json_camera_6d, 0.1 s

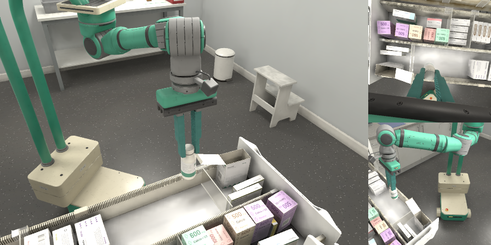R 12 67 684, 4 87 50, -91 23 -34, 26. Camera 703, 1 -81 -59
{"arm": {"position": [0.012, 0.067, 0.684], "rotation": [0.410, 0.439, -0.799, -0.911, 0.234, -0.339], "gripper": 0.026}}

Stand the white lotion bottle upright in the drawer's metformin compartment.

{"arm": {"position": [-0.007, 0.111, 0.696], "rotation": [0.410, 0.438, -0.800, -0.911, 0.231, -0.340], "gripper": 0.023}}
